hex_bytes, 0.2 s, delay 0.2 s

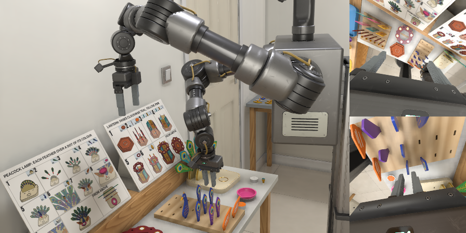R 94 697 1360, 8 99 15, -87 0 50, 20. L -169 326 1200, 0 100 0, 27 0 96, 110. Base. Camera 1571, -2 29 96, 100 6 0

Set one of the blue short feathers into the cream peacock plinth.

8047FE8C8800800800D16800800800800800800000800800800
